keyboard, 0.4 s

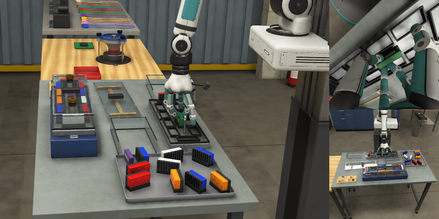R 83 679 1796, 2 100 -4, -98 1 -20, 15, tips 0 -16 147, 89 -29 145, 9 13 146, -9 12 146, -89 -29 145. Base. Camera 1583, 2 35 94, 100 -5 0

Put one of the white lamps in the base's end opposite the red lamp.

> a4 r41 s30 q12 z18 thumb 0 -8 0 index 14 -5 -8 middle 5 7 0 ring -5 7 0 little -14 -5 -8
